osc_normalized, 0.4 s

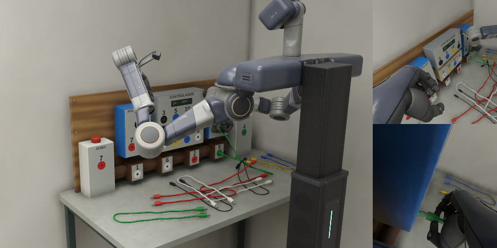R 591 -197 167, 29 8 -95, -9 -99 -11, 1, tips 18 36 106, 18 59 107, 6 45 63, -10 43 56, -22 41 51. L 425 303 422, -10 -39 -92, -86 49 -11, 23, tips 15 -27 125, 21 -66 125, 4 -66 125, -12 -67 122, -28 -69 109. Base. Camera -927 1211 769, 76 -60 -26, -62 -78 1

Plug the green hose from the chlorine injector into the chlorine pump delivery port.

[0.050, -0.002, 0.002, 0.000, 0.000, 0.000, 1.00, 0.000, 0.000, 0.000, 0.000, 0.000, 0.000, 0.000, 0.000, 0.000, 0.000, 0.000, 0.000, 0.000, 0.000, 0.000, -0.003, -0.001, 0.001, 0.000, 0.000, 0.000, 0.51, 0.000, 0.000, 0.000, 0.000, 0.000, 0.000, 0.000, 0.000, 0.000, 0.000, 0.000, 0.000, 0.000, 0.000, 0.000, 0.000, 0.000, 0.000]
